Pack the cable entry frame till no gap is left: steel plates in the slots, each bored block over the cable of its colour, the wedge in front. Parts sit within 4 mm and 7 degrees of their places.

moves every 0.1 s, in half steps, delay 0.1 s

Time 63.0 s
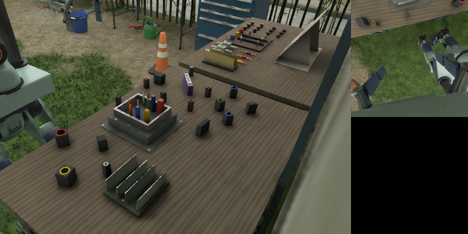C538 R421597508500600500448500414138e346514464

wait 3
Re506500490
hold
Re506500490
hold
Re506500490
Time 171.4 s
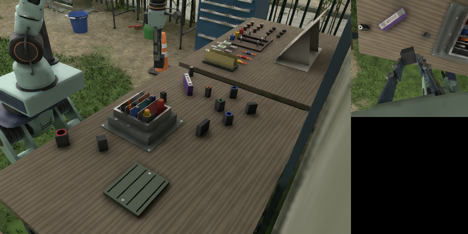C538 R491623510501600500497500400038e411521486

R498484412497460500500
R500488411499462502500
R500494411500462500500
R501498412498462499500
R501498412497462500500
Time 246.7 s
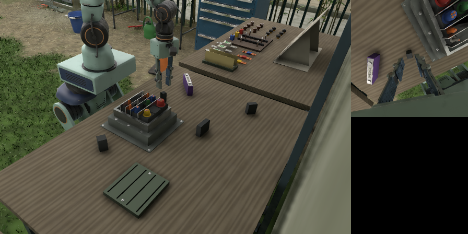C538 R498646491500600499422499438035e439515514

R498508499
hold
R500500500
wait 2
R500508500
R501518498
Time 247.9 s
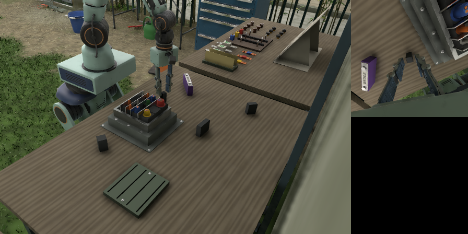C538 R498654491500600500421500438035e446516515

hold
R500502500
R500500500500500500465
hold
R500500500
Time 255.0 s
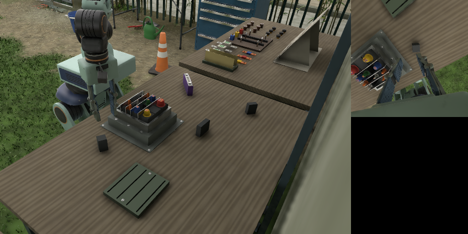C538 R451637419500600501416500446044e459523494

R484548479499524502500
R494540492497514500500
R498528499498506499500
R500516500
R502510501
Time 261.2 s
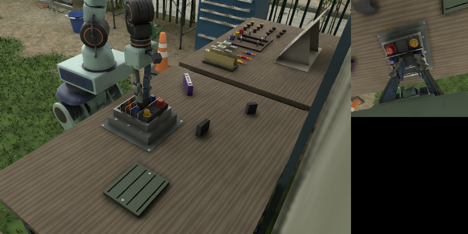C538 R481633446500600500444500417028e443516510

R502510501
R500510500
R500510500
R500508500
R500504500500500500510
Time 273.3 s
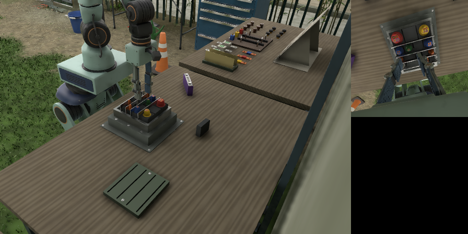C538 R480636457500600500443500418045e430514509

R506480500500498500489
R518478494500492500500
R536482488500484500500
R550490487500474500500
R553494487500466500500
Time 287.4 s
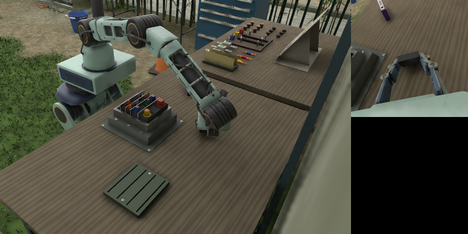C538 R541658437505571570600500494058e484578451

R500502500
hold
hold
R500500500
R500504500
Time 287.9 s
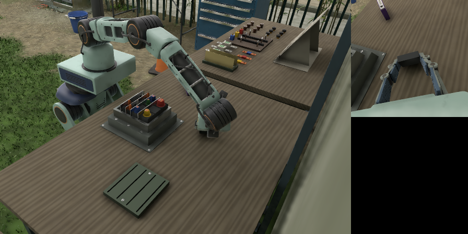C538 R541659437504571570600500494058e484579451

R500506500
R500508500
R500508500
R500506500
R500500500
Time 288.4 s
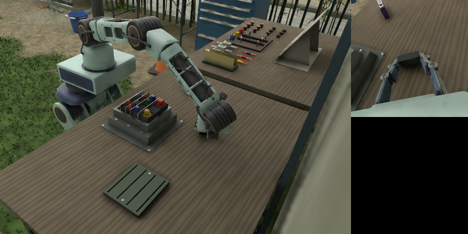C538 R541660437504571571600500494058e484580451

hold
hold
hold
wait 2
R500500500500500500515
hold
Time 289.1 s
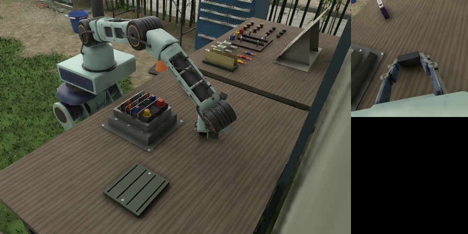C538 R541660437504571571600500494058e484580451

hold
hold
hold
R500490494
R499480486
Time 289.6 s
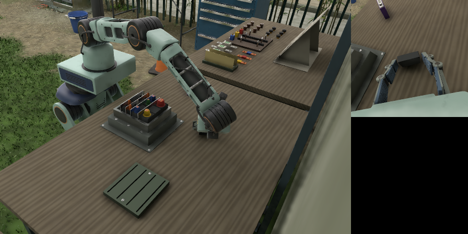C538 R541660437504571571600500494073e484580451

R498468477
R496462473
R498466475
R498476480
R499484489
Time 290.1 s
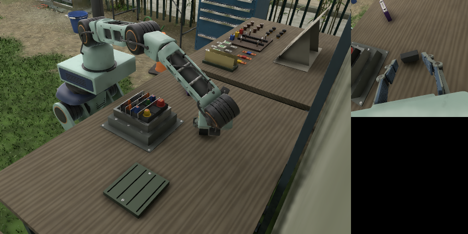C538 R540651430504571570600500494073e483583448

R500492494
hold
R500498500
R500498500
hold
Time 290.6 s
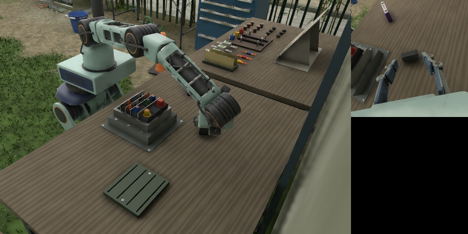C538 R540650430504571571600500494073e483584448

R500500500500500500461
R500498500
R500494500
R500492500
R500490500
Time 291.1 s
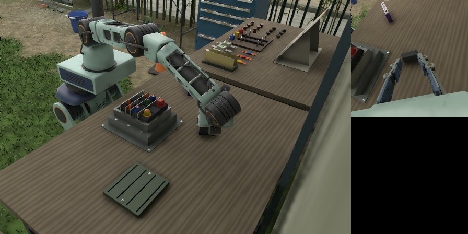C538 R540649430504571571600500494041e483584448

R502490501499502502500
R502492504497504503500
R502494507496510505500
R501494508494518508500
R501496508491526511500
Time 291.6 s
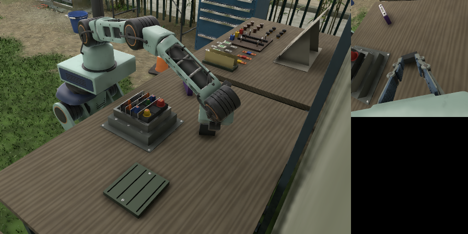C538 R541647431507573568599503486034e482575450

R501496508488530514500
R501498508486532514500
R501498508486534514500
R501498508487534515500
R501498508487534515500
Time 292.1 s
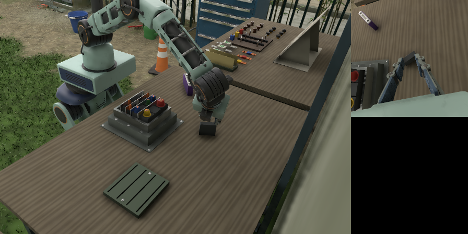C538 R541646433516582555589512456034e479557459

R502498510487532515500
R501498508487532515500e504458548
R501498508487534515500
R502498510487534515500
R501500508487532515500
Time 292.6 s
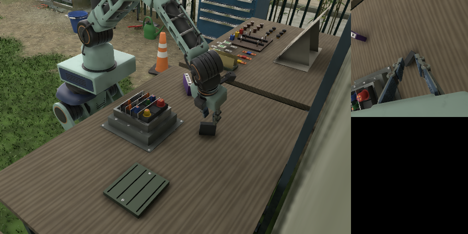C538 R541646436519590539568516429034e479545472

R501500508487532515500
R501500508487532515500
R499500510487532515500
R501500511487532515500
R501500508487534515500
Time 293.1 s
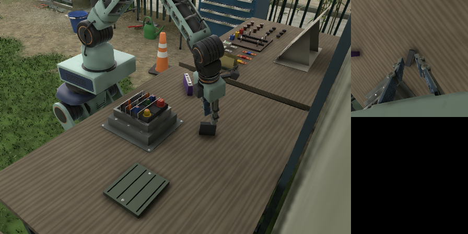C538 R541646438515596522541514410034e480539483

R501500508487534515500
R501500508487532515500
R499502510487532515500
R499504510487534515500
R501504508488530514500
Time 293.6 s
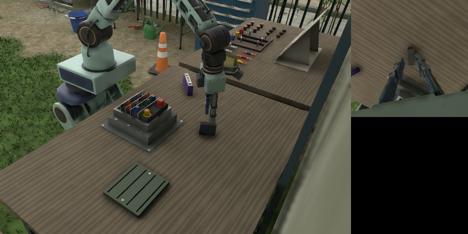C538 R541646440506600506509506401034e483537494

R501506508491524511500e520508535
R500506506494518508500
R499506504496510505500
R500504500499504502500
hold
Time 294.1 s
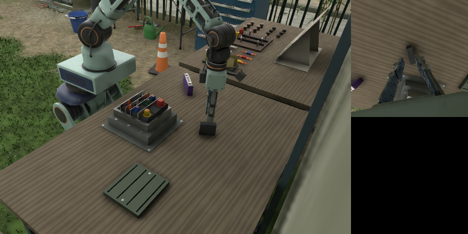C538 R541647442500600500494500400034e487539500

hold
R499500502
hold
R500506497
R498514493
R499524492
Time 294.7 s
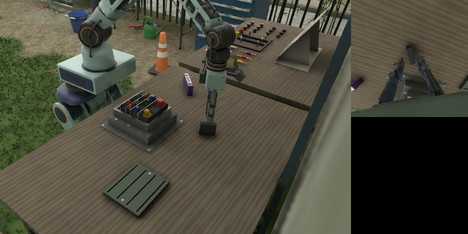C538 R541648441500600500494500400034e487539499

R500530494
R500526497
R498520499
R498512499
R500506500
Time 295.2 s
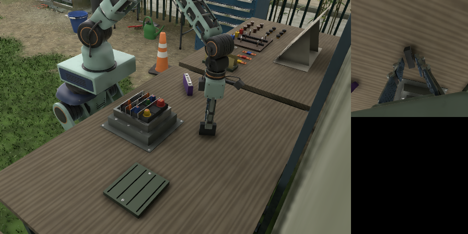C538 R541655440500600501494501400034e489541497

R500502500
R500502500499500502466
hold
hold
R500498500
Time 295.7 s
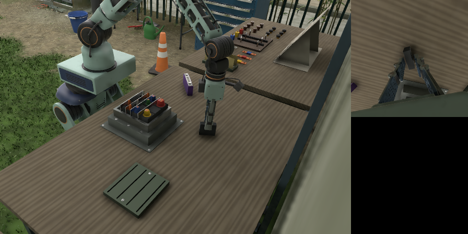C538 R541656440499600500494500400019e490542498

hold
hold
hold
hold
R500488500
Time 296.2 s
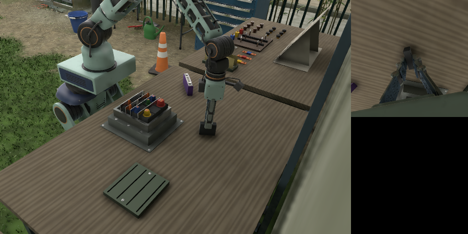C538 R541655440499600500494500400018e490542498

R500474500500498500500
R497452500500494500500
R493434502500490500500
R483414504500482500500
R469406508500474500500
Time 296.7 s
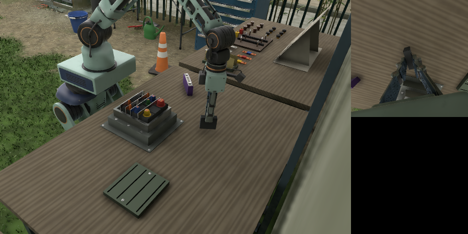C538 R540643441500600500500500400018e483535500

R450412513500466500500
R435422518502462501500
R421440522502462501500
R410458526502462501500
R401472527500462500500
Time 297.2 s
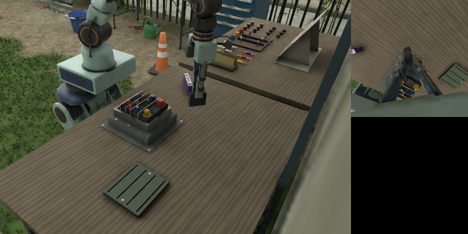C538 R526624444500600500529500404018e466524503

R399484527500462503500
R399494530500460503500
R399500530500460503500
R397502529500462503500
R399502527502464501500
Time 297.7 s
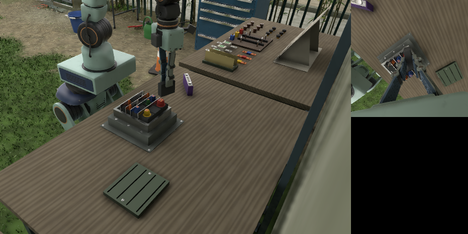C538 R496620453501600499565499424018e434514510

R408506525502466501500
R421510522500472503500e423502514
R445520516500480503500e450502507
R465528510502490501500
R483528504500496503500
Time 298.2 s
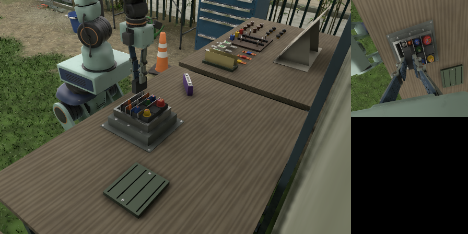C538 R476622458501600500582499442018e418515513

R494524500
R501516498500500500500
R501510498
hold
hold
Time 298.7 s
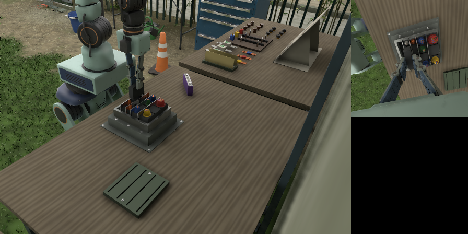C538 R474628459500600500583500444018e420514513

hold
R500502500
R498504499
R498506499
R501508498
R501510498
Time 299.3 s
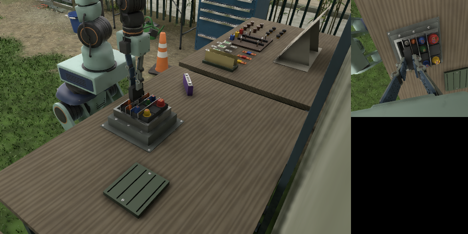C538 R474629459500600500583500444018e420514513

R500510500
R500510500
R500510500
R500510500
R500510500
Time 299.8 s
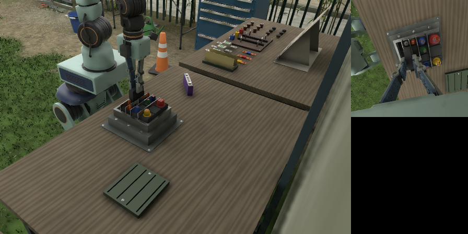C538 R474632458500600500583500444018e423514512

R500510500
R500510500
R500508500
R500508500
R500510500
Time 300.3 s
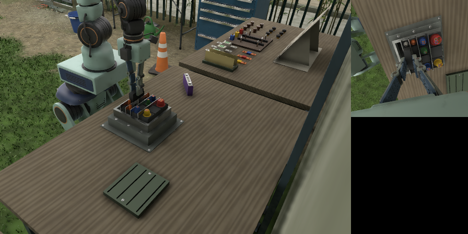C538 R474634458500600500583500444018e425514512

R500510500
R500510500
R500510500
R500510500
R500506500
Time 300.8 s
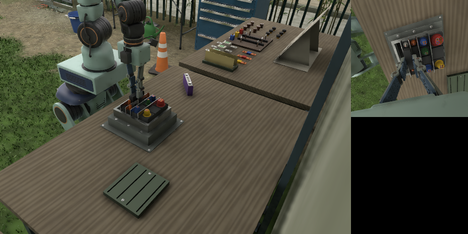C538 R474637458500600500583500444018e427514511

R500504500500500500510
R500502500500500500507
hold
hold
hold
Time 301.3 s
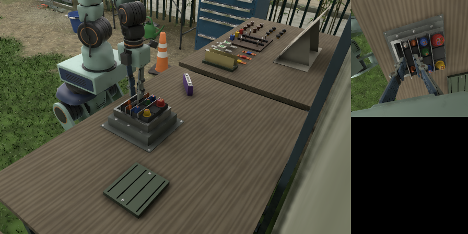C538 R474638458500600500583500444025e428514511

hold
hold
R500488500
R502476501
R510468503500502500500
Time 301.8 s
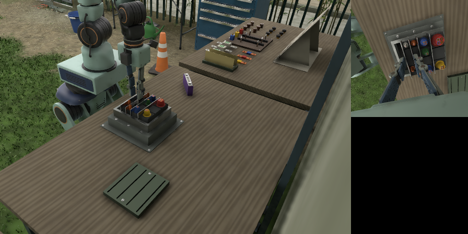C538 R474637458500600500583500444025e426514511

R525470511500504500540
R551478520500508500540
R571490531500514500540
R580498551500520500540
R577500570500524500540
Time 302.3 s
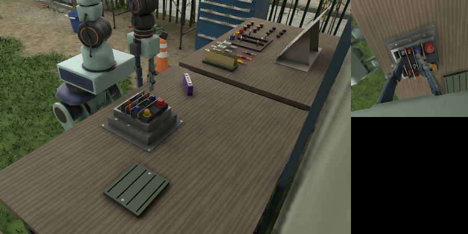C538 R486631464499600500577500437053e429514512

R571500583501530498540
R566500587501532498540
R563500590501532498540
R560500593501532498529
R558502593501534498500
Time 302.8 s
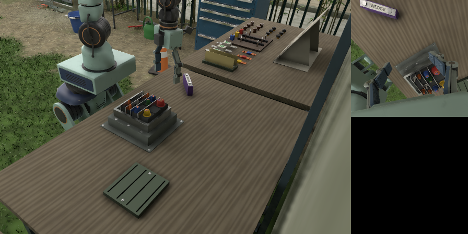C538 R505631487499600499557500418124e435514514

R556506592501534498500
R554514590501532498500
R553524589501532498500
R548542580503530500500
R540554565501526498500
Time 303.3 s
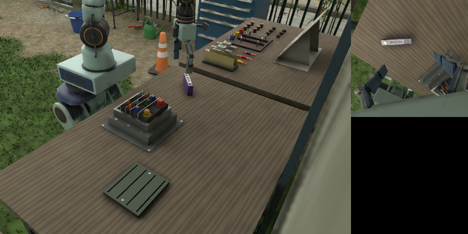C538 R519635512499600499529499404132e449516518

R526556540501520498500e552514523
R513552522503514497500
R506542508501508498500
R502530501501504498500
R500516500
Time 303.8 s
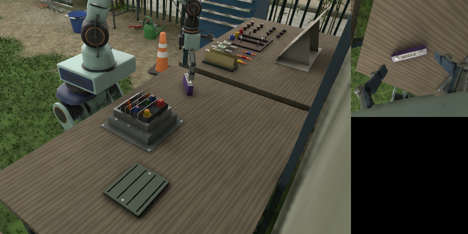C538 R524649520499600499515499401132e459520522

R498508499
R500504500500500500500
hold
hold
hold
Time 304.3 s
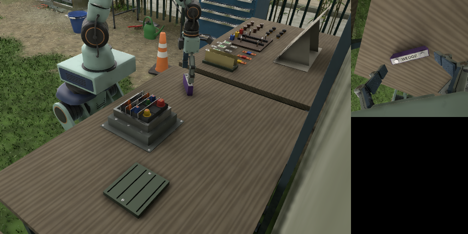C538 R524651520500600500515500401132e460520522

R500508497
R500518497
R500528500
R502530501
R500526500
R500520500
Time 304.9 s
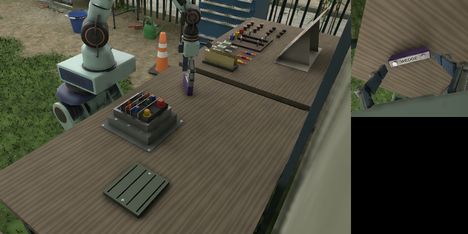C538 R524656520500600500515500401132e465522522

R500512500
R500506500
R500502500
hold
R500500500500500500460
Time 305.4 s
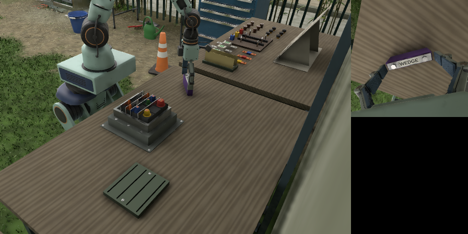C538 R524659520500600500515500401132e466523522

R500500500500500500460
R500500500500500500460
R500500500500500500460
R500500500500500500490
R500500500500500500490
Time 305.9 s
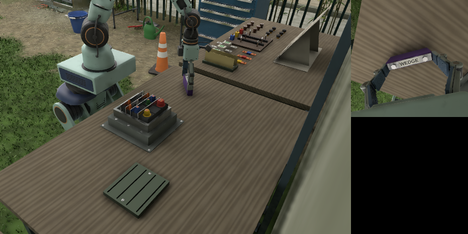C538 R524659520500600500515500401119e466523522

R500500500500500500490
hold
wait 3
R500490500
R500476500
R500454497
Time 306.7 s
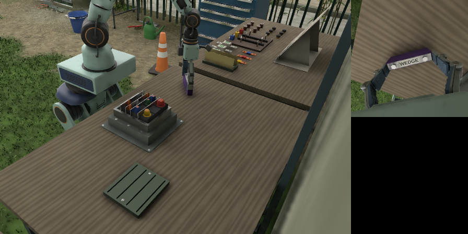C538 R524657520500600500515500401118e464522522

R497432495500504500500
R492414485500508500500
R482406475500510500500
R472412458500514500500
R466424445500518500500
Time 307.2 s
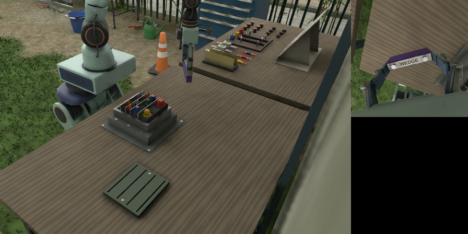C538 R521635514500600500507500400118e447516518

R459440431500522500500
R451454422499526502500
R446470415499526502500
R444482414500526503500
R444492414499526502500
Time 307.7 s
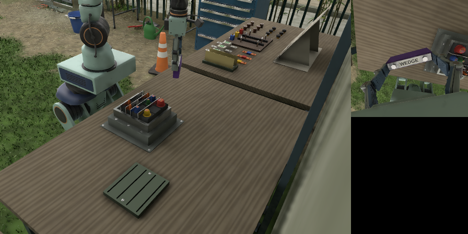C538 R508624493500600500484500401118e431514514

R444498414499526502500
R442500414499526502500
R440500416499526502500
R435500419497526500500
R431498423498524499500
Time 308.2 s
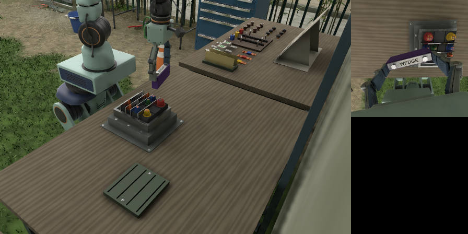C538 R491624470500600500460500408118e425514513

R427498438500522500500
R425500455499520502500e462504499
R424502478499516502500
R427506496499512502500
R444516505499508502500
